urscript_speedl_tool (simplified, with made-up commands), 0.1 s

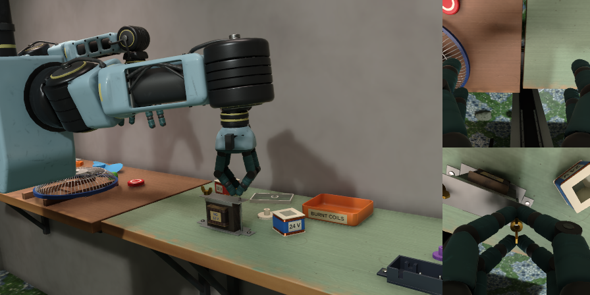R 20 263 938, 0 100 0, 95 1 -32, 0, tips 19 -7 131, 19 7 131, -19 7 131, -19 -7 131. L -228 141 1222, 0 100 0, 75 0 -66, 112, tips 19 66 131, 19 -66 131, -19 -66 131, -19 66 131. Base. Camera 367, -1 18 98, 100 6 0

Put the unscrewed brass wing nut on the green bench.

right: speedl(in_tool([-0.149, -0.048, 0.015, -0.04, -0.10, 0.79]), a=5)
right: rq_move(255)
right: set_thumb([0.000, 0.000, 0.000])
right: set_index([0.000, 0.000, 0.000])
right: set_middle([0.000, 0.000, 0.000])
right: set_ring([0.000, 0.000, 0.000])
left: speedl(in_tool([0.000, 0.000, 0.000, 0.00, 0.00, 0.00]), a=5)
left: rq_move(0)
left: set_thumb([0.000, 0.000, 0.000])
left: set_index([0.000, 0.000, 0.000])
left: set_middle([0.000, 0.000, 0.000])
left: set_ring([0.000, 0.000, 0.000])
set_base([0.000, 0.000, 0.00])
